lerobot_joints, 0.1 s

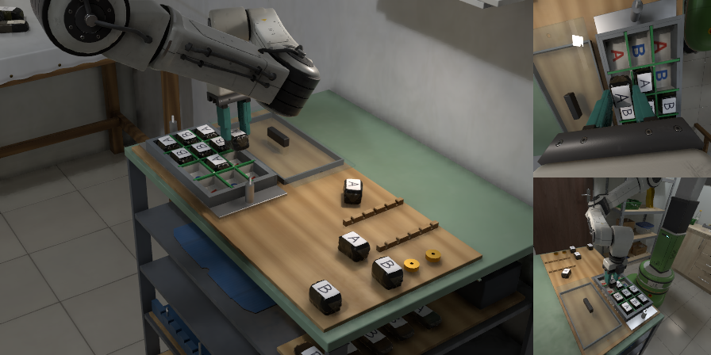R joints 4 60 -84 80 -123 96 160, 711 315 106, 1 -12 -99, -100 -9 0, 36. Torso joints 494. Base. Camera 73 -993 871, 41 75 -52, 88 -47 1
{"j1.pos": 3.9, "j2.pos": 59.8, "j3.pos": -84.5, "j4.pos": 80.2, "j5.pos": -123.0, "j6.pos": 96.2, "j7.pos": 159.6, "grip.pos": 39, "t1.pos": 494.3, "forward.pos": 0.0, "left.pos": 0.0, "turn_left.pos": 0.0}

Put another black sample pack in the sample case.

{"j1.pos": 1.9, "j2.pos": 60.0, "j3.pos": -85.3, "j4.pos": 77.6, "j5.pos": -123.7, "j6.pos": 97.0, "j7.pos": 159.7, "grip.pos": 37, "t1.pos": 494.4, "forward.pos": 0.0, "left.pos": 0.0, "turn_left.pos": 0.0}
